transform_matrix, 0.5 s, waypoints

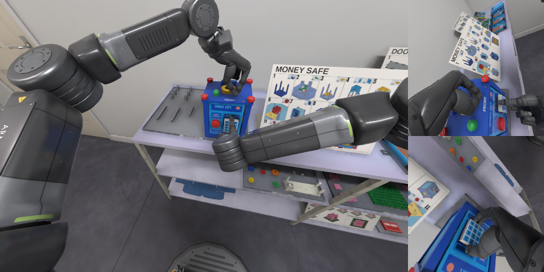R 549 5 101, 100 8 0, 0 -1 -100, 55, tips 15 11 124, 25 81 126, 7 81 125, -10 43 56, -22 42 51. L 586 9 230, 1 -2 -100, -52 86 -2, 0, tips 15 -44 119, 22 -49 125, 8 -47 124, -10 -43 57, -22 -42 52. Base. Head 12 38. Camera 159 18 466, 66 16 -73, 20 -98 -3
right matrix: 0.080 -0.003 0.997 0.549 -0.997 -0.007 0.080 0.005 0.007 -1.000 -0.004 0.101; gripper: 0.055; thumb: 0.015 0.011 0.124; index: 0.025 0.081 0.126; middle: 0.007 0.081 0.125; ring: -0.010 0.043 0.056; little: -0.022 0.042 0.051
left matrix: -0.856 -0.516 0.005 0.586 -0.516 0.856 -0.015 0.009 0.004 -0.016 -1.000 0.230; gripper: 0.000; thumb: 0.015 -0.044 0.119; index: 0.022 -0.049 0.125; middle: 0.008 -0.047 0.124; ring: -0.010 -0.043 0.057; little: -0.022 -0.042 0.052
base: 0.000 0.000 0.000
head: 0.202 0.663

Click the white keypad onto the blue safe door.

right matrix: 0.080 -0.002 0.997 0.555 -0.997 -0.007 0.080 0.005 0.007 -1.000 -0.003 0.101; gripper: 0.040; thumb: 0.016 0.028 0.122; index: 0.024 0.073 0.125; middle: 0.006 0.072 0.124; ring: -0.011 0.043 0.056; little: -0.022 0.042 0.050
left matrix: -0.856 -0.516 0.005 0.586 -0.516 0.856 -0.014 0.009 0.003 -0.015 -1.000 0.230; thumb: 0.015 -0.039 0.120; index: 0.025 -0.050 0.125; middle: 0.005 -0.049 0.125; ring: -0.010 -0.042 0.058; little: -0.021 -0.041 0.053
